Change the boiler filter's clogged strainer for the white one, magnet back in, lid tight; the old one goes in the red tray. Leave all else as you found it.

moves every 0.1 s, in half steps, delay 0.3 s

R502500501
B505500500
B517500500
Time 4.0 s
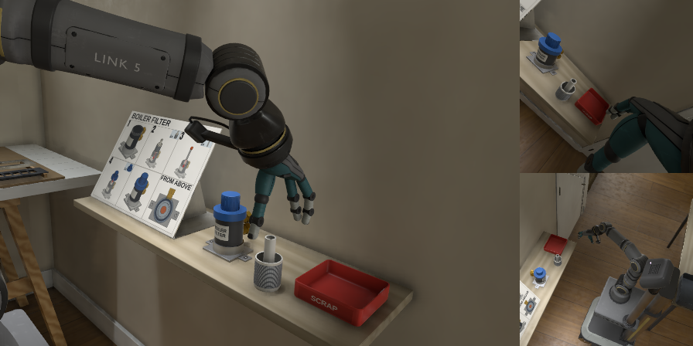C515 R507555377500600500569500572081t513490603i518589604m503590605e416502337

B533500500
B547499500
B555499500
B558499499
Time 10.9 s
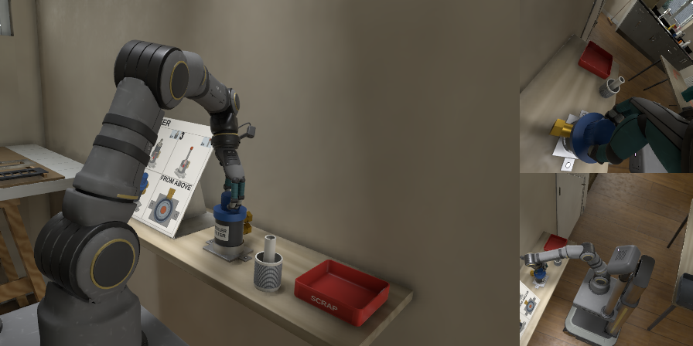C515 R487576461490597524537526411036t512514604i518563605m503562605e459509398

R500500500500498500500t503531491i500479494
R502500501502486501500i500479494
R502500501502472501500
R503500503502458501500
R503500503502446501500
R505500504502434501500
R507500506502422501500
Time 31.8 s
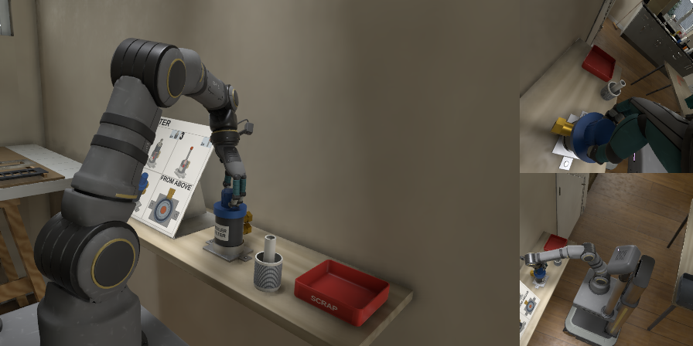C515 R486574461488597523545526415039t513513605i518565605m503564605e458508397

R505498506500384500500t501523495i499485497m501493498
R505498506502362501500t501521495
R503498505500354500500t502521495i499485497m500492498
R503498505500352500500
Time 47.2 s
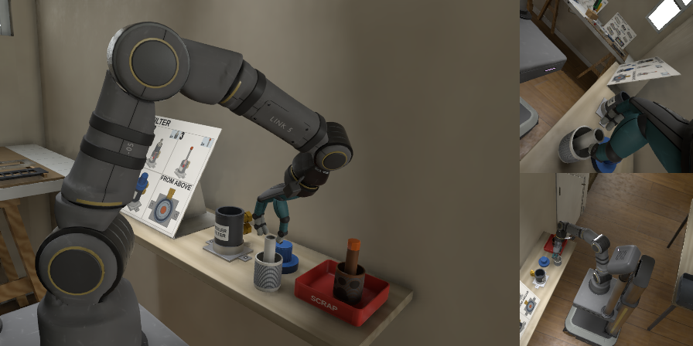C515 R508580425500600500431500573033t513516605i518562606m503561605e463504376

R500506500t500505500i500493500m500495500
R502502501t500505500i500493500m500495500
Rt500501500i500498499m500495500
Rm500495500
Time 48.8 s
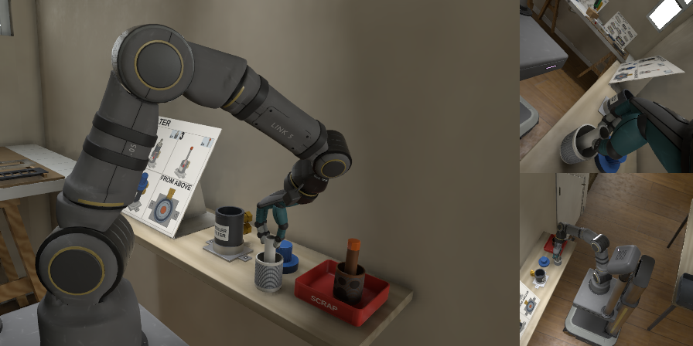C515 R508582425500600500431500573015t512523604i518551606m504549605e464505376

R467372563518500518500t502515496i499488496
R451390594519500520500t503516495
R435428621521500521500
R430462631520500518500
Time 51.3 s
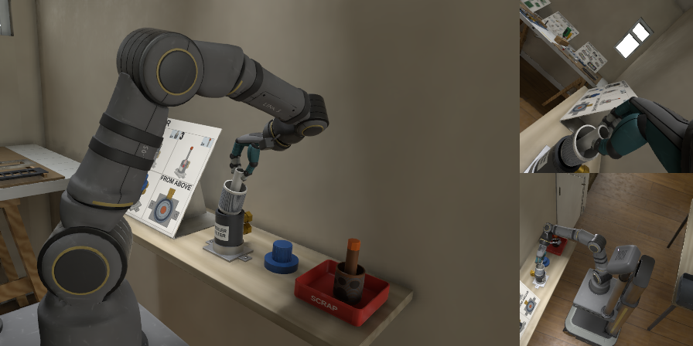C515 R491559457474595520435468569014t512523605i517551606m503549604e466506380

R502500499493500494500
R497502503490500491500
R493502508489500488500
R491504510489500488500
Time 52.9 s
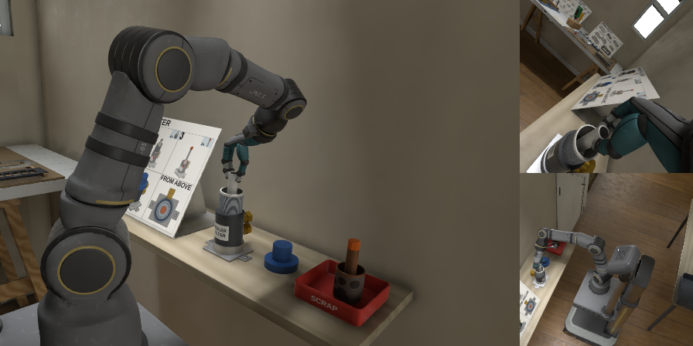C515 R487562461492600502431493572014t512523604i517551606m503549604e463505383

R499542502496500499500
R499562502
R499568502
R500566500
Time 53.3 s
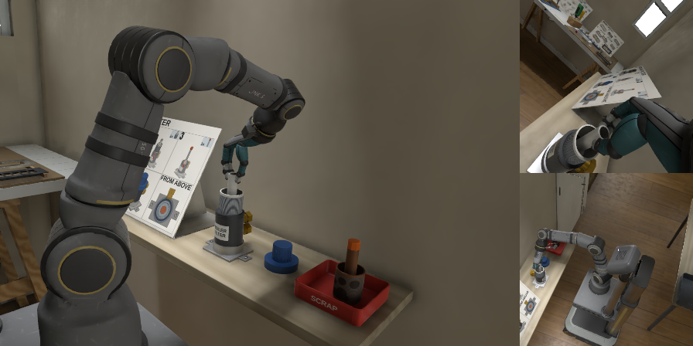C515 R487563461492600502431494572014t512523604i517551606m503549604e463505383

R500560500
R500546500
R500530500
hold
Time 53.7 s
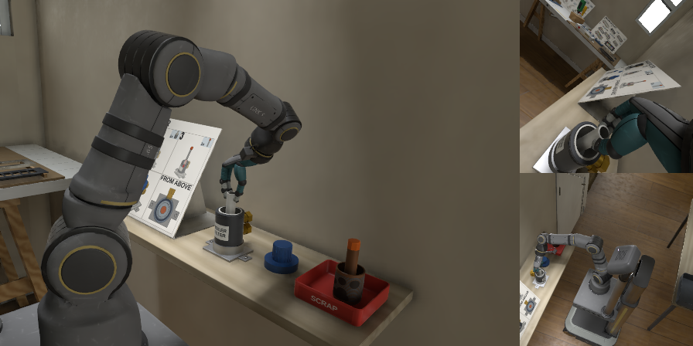C515 R487575461493600500431495572014t512523604i517551606m503549604e466506384

R501506498
hold
R502502499
hold
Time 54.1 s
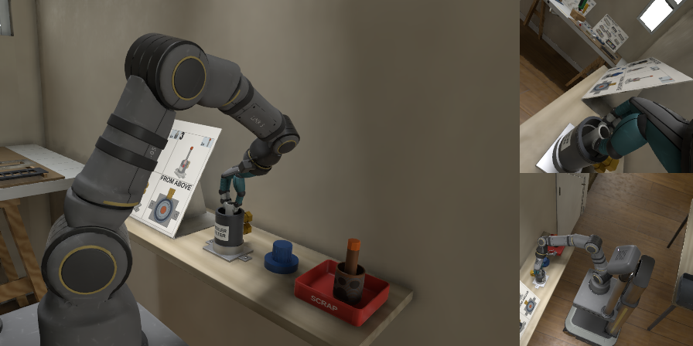C515 R486580461493600500431495572014t512524604i517551606m503549604e467507385

Rt501511497i500489497m500498500
Rt500504499i500496499m500499500
R502500501t500499500i499500500m500501500
R502498501t500499500i499501500
R502492501t500498500i500502500m500502500
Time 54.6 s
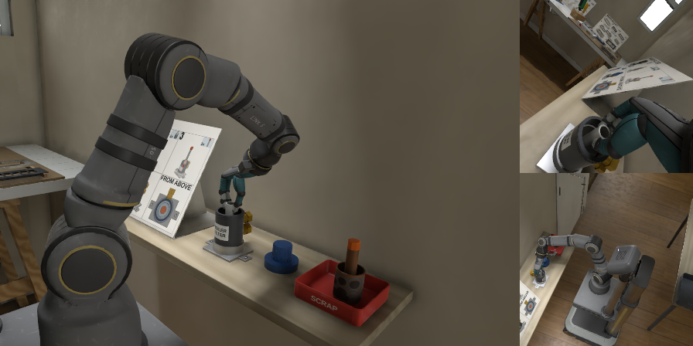C515 R486580461493600501431495572014t512524604i518552606m503549605e467507385

R502470499t500498500i500502500m500503500
R509448492500504500500t500495500i500507499m500508500
R541440468501514498500t501490500i500511499m500513500
R578450440499528498500t501486500i500515499m500515500
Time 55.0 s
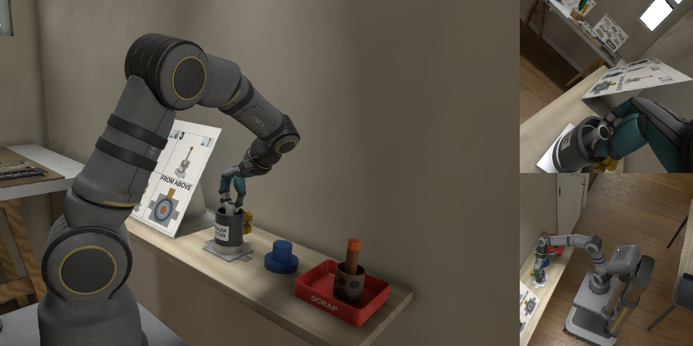C515 R487578461493600500431495572019t512521604i517554606m503552605e467507385

R610468416499542498500t501491500m501512500
R624486405499552498500
R627496402499558496500t500499500
R629500401497562495500
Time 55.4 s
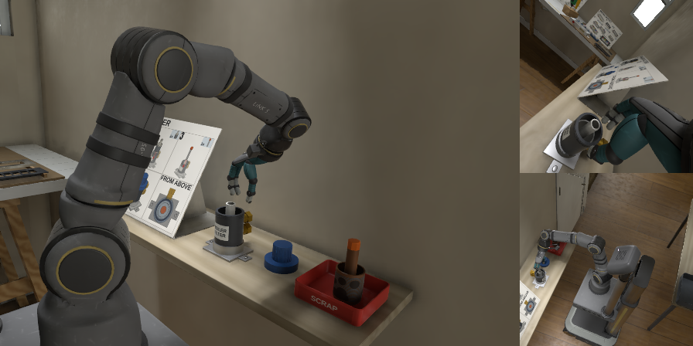C515 R495570455494600501439496579044t513510604i517567605m503566605e464505382

R629500403497564495500
R629500403495562494500
R626500404495558494500
R621500407497550497500
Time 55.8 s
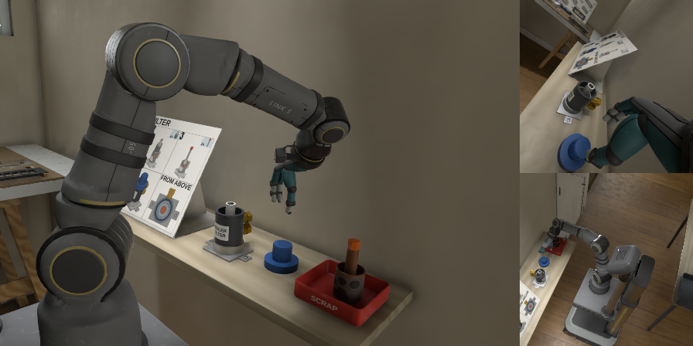C515 R517569439497600502470497595050t513508604i517571605m504570605e463504377

R602500422497538497500
R580500440499526498500
R548500466
R522500483
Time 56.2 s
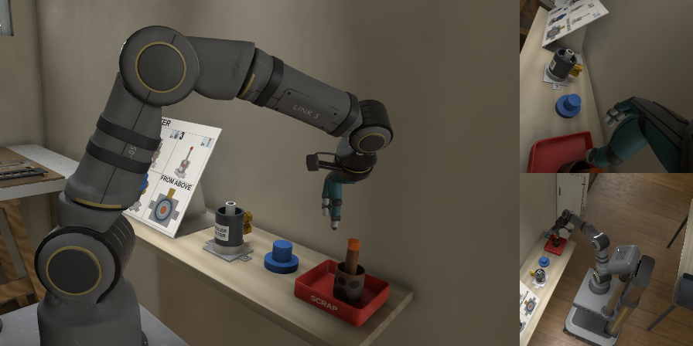C515 R538569422499600501503499600050t513508604i517571605m504570605e467506375

hold
hold
hold
hold
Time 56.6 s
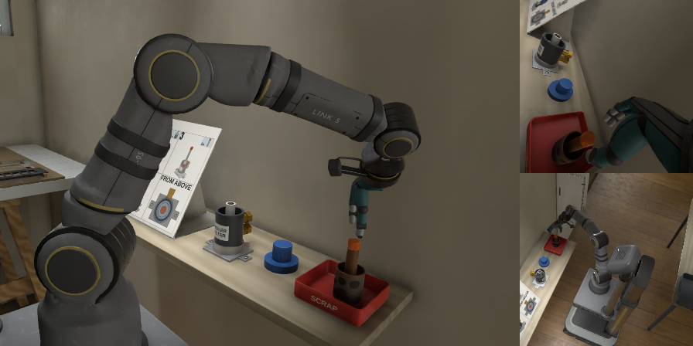C515 R547569416500600500511500599050t513508604i517571605m504570605e472507374

hold
hold
R499500502
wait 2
R499508502t500506500i501495500m500495500
R499520502
R499530502t500505500i500495500m500495500
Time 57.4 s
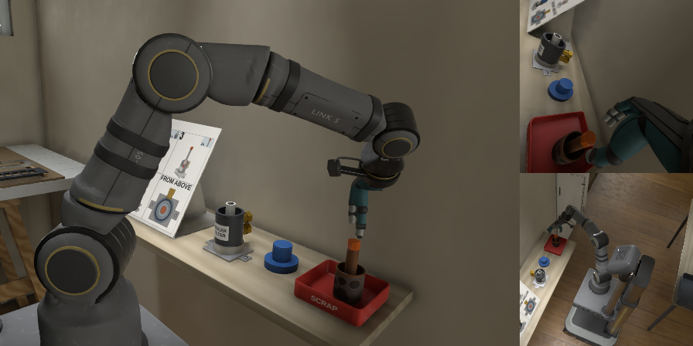C515 R546569416500600500511500599050t513508604i517571605m504570605e472507374

R500532500t500504500i500495500m500495500
R500530500t500504500i500495500m500495500
R500528500t500504500i500496500m500495500
R502522501t500504500i500496500m500495500
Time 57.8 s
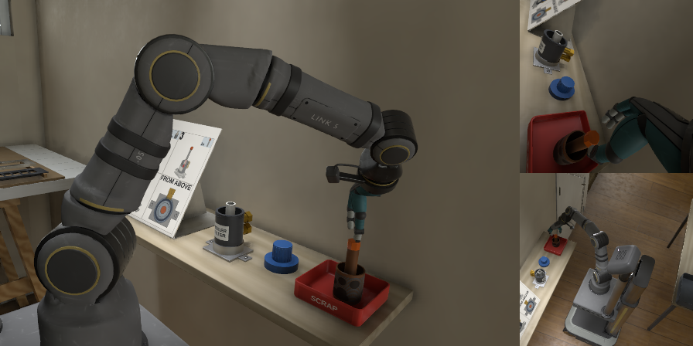C515 R546573416500600500511500599039t513513605i518566605m504565605e472508374

R502516501t500504500i500496500m500496500
R500508500t500504500i500496500m500495500
Rt500504500i500496500m500496500
Rt500505500i500496500m500495500
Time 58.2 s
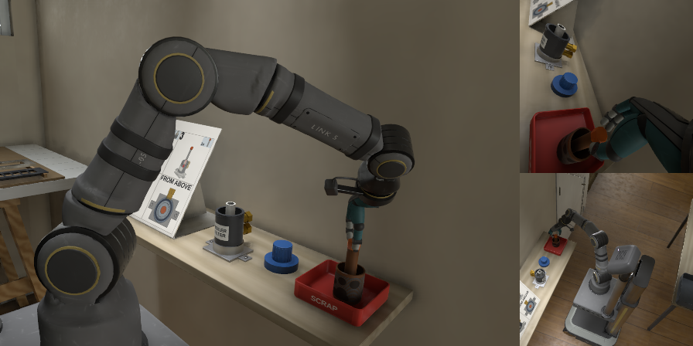C515 R546577416500600500511500599029t513518605i518560605m504559605e473508374

Rt500505500i500496500m500495500
R502500501t499500500i500496500m500495500
Rt500503499i500499500m500499500
Rt501511497i500496498m500498498
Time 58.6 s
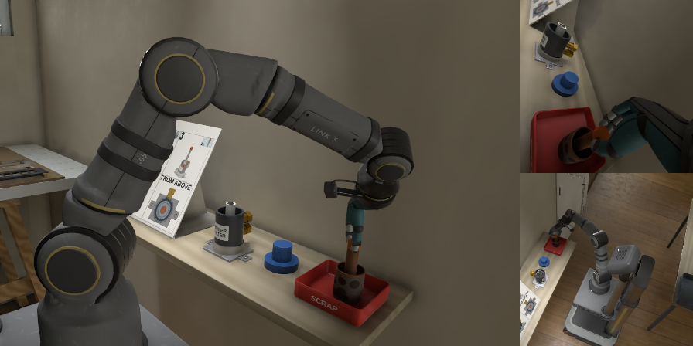C515 R546578416500600500511500599019t513521605i518554605m504553606e473508374

Rt501517495i499493497m500497498
Rt501517495i499491497m500495498
Rm500494498
Rt500511497i500494498m500496498
R500496500
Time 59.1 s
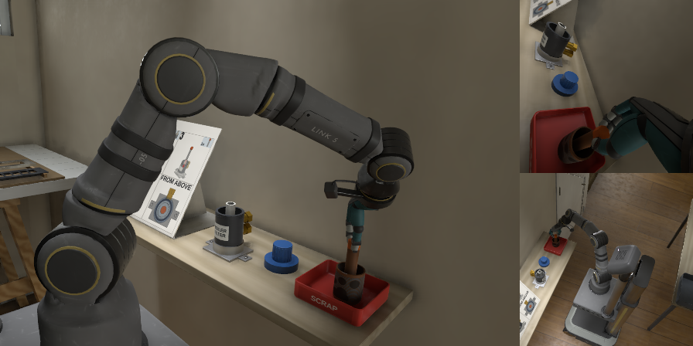C515 R546578416500600500511500599017t513524604i517554605m503553605e474508374

R500474500
R500450500
R500424500
R500410500
R500404500t501512496i499493498m500495498
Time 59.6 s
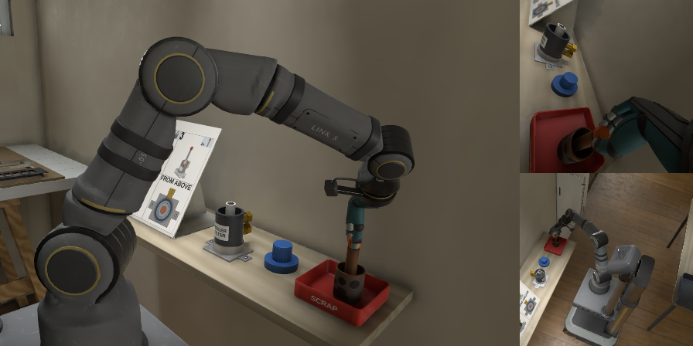C515 R546576416500600500511500599017t513524604i518554605m503553605e473508374

R496404505500498500500t501514496i499492498m500494498
R470410523502490501500t501515496i499491498
R441422545508476500500
R407446566512462501500i500490497m501494498
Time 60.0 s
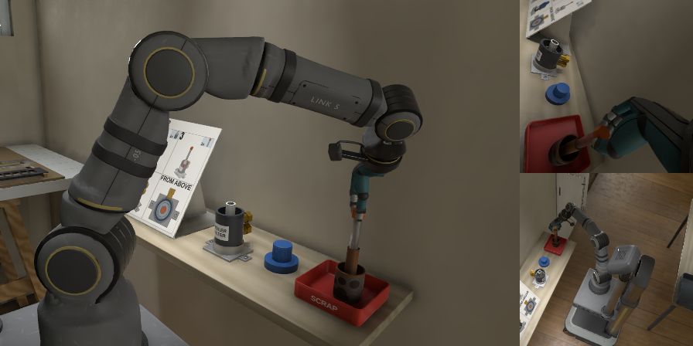C515 R546561416500600500511500599017t513524604i518554605m503553605e470507374

R389472580518450501500
R378490589520440504500
R375496592521434506500
R375500592522432509500
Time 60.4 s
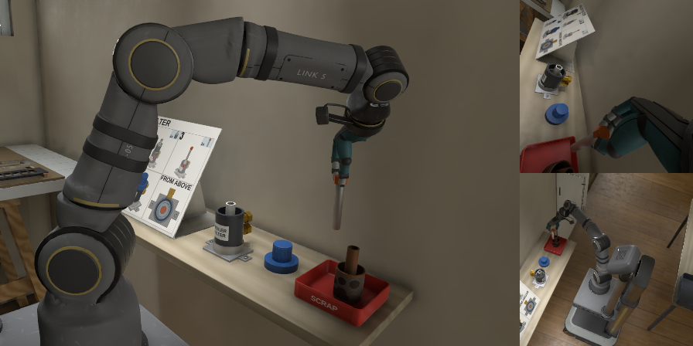C515 R535549424500600505496495600017t513524604i517554605m503553605e466505374

R377500593522434511500
R377504591520440510500
R384506589516448511500
R404516572512460510500
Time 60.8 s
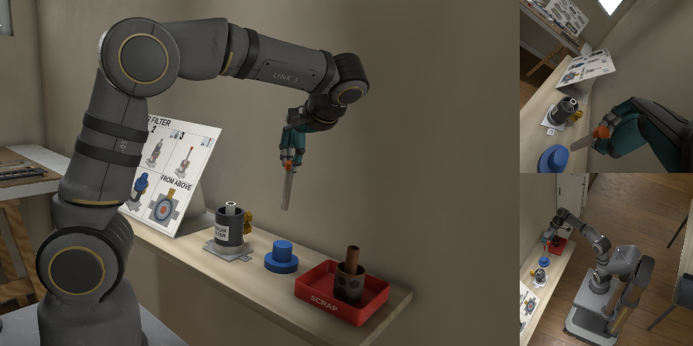C515 R511548442491598517455481587017t513524604i518554605m504553605e460504376

R431522550508474507500
R463520527505486504500
R484510512
hold
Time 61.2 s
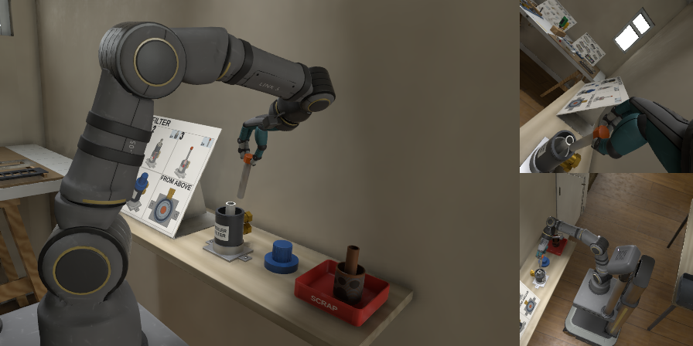C515 R493550455481596521436472571017t513524604i518554605m504553605e461504379

hold
hold
hold
hold
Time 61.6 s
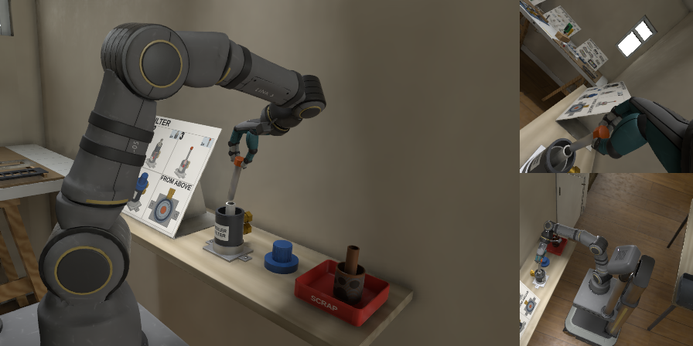C515 R490552457480596521434471569017t513524604i518554605m504553605e461504380

R502498499
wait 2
R502502499499500502500
R502506499499500504500
R502510499498498506500
R503510497
R506508495
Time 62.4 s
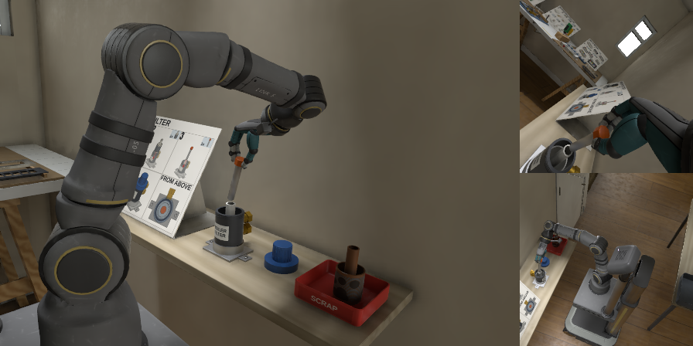C515 R491552457479596521434470569017t513524604i518554605m504553605e462504380

R506506493
R509504492
R509502492
hold
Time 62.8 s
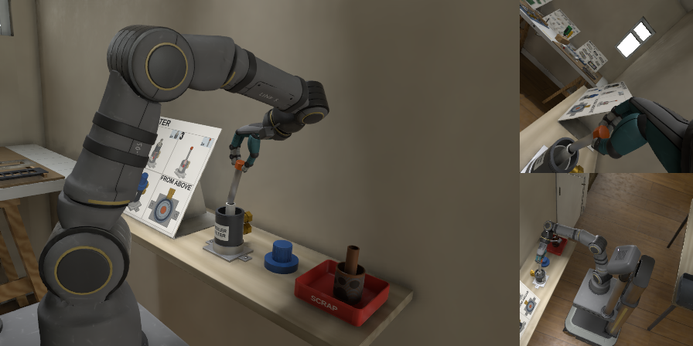C515 R491554456477595521434470569017t513524604i518554605m504553605e463505380

R500500500497500497500
R494500507492500493500
R491500510489500488500
R490500512487500488500
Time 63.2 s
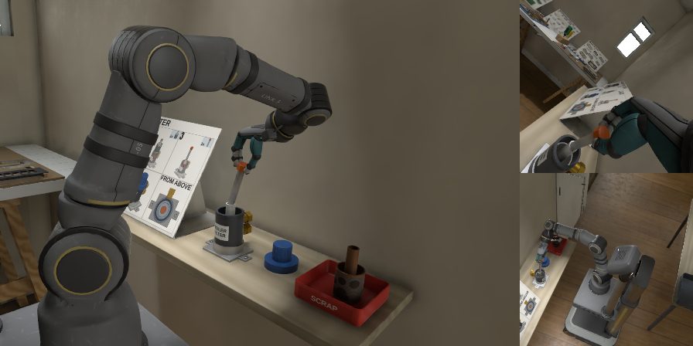C515 R492554455478595520434470569017t513524604i518554605m504553605e464505380

R490500512489500488500
R490500512488500490500
R491500510490502491500
R490500512490500491500
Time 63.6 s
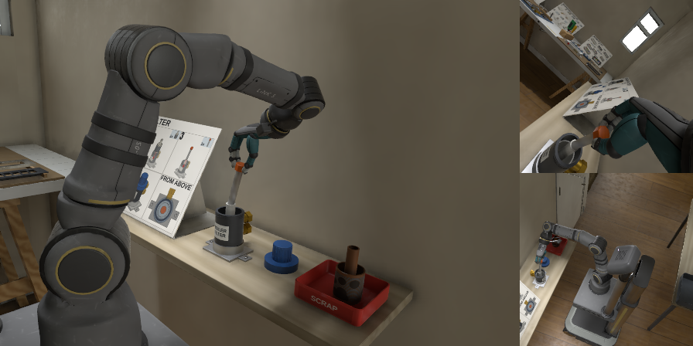C515 R491555457483598514433478571017t513524604i518554605m504553605e462505381

R490500512491500489500
R490502512490500491500
R491504510490500491500
R491504510490500491500
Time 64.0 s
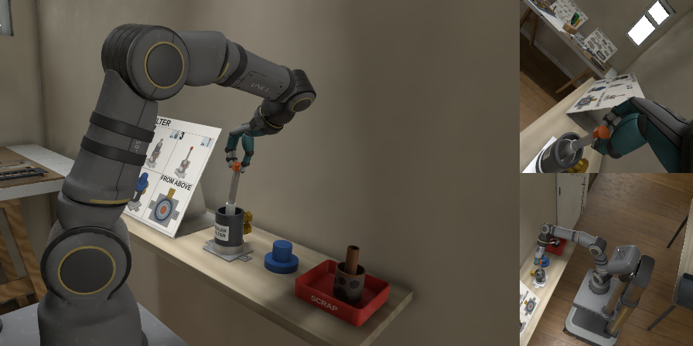C515 R489555459489599508432486572017t513524604i518554605m504553605e461504381

R489504509490500491500
R491502510
R494500507497500497500
R499500502499500498500
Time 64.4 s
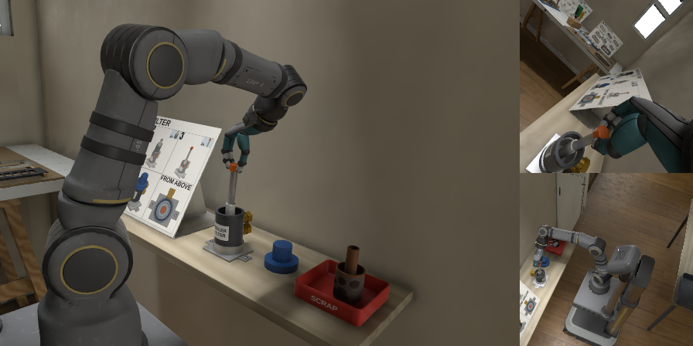C515 R487556460495600502431495572017t513524604i518554605m504553605e461504382

hold
hold
hold
R502520501
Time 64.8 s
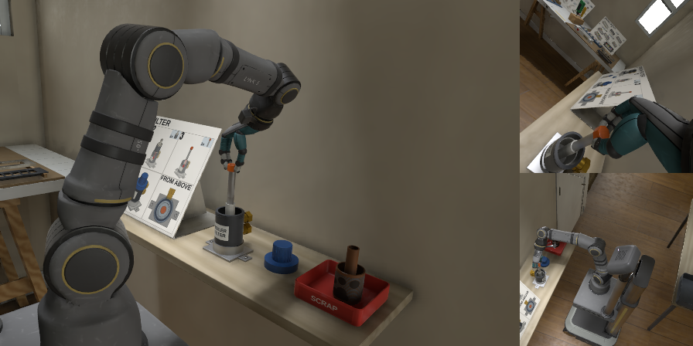C515 R486556461497600500431498573017t513524604i518554605m504553605e460505383

R502542501
R502564501
R502570499
R501568498
R501560498
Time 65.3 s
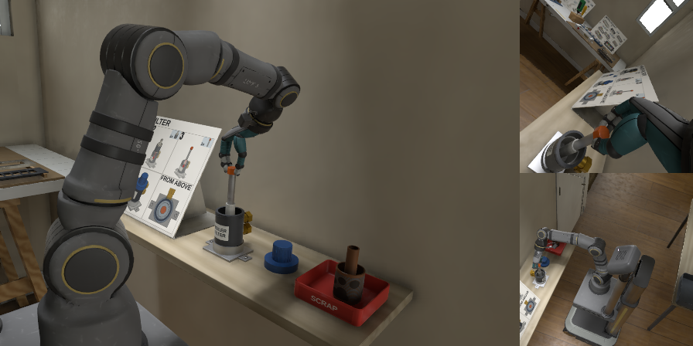C515 R487561461497600500431498573017t513524604i518554605m504553605e461505383

R500546500
R502532501
hold
R501506498
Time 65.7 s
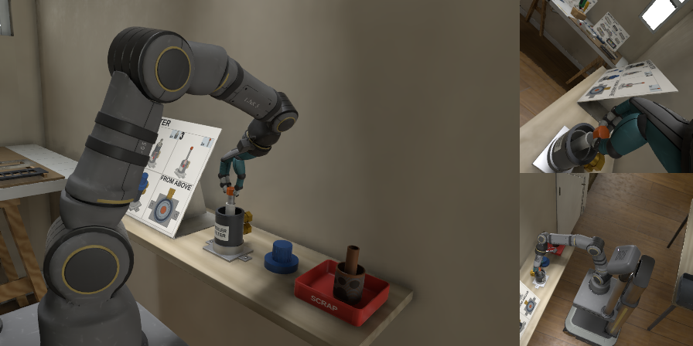C515 R486571461497600500431498573017t513524604i518554605m504553605e463505384

R501500498
hold
hold
Rt502512497i499493498m500495498
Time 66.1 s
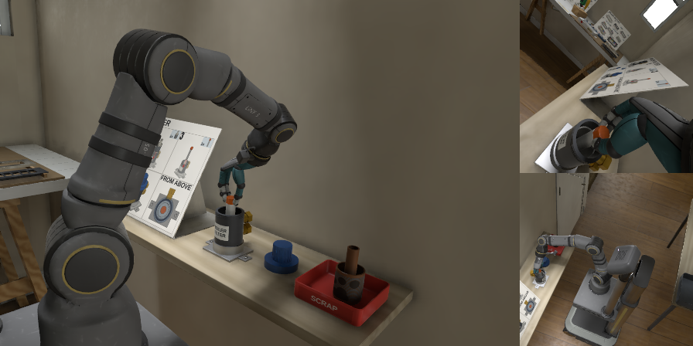C515 R486576461497600500431498573017t513524604i518554605m504553605e464506384

R502498501t500504499i500498499m500498499
R502496501t500499500i500501500m500501500
R502490501t500499500i500501500m500502500
R502472499t500498500i500502500m500502500
R510452495498500499500t500498500i500502500m500502500
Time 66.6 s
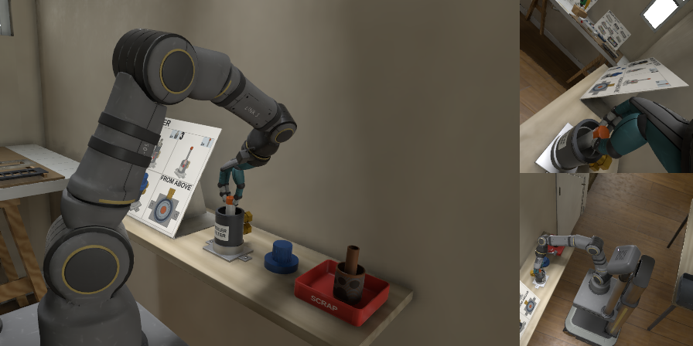C515 R487575461497600500431498573017t513523605i518554605m503553605e464506384

R546452478493500494500t500495500i500505500m500506500
R585466458489500488500t500490500i500511500m500511500
R616494445484500483500t500486500i500515500m500515500
R624520441481500480500t500483500i500517500m500517500e551520505
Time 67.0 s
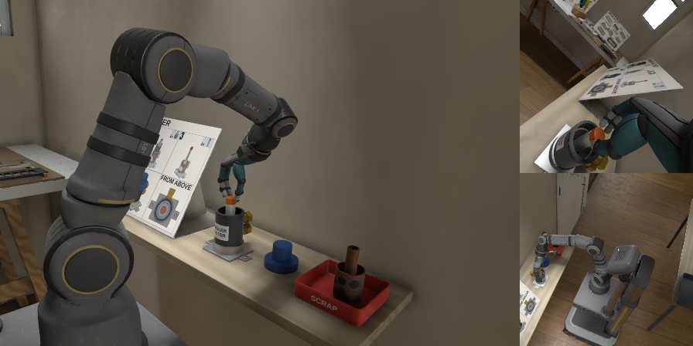C515 R487572461498600500431499573022t513521605i518556605m503555605e463505384

R611556447480500477500t500487500i500513500m500514500
R590584458479500479500
R556592473484500483500
R529582486489500488500
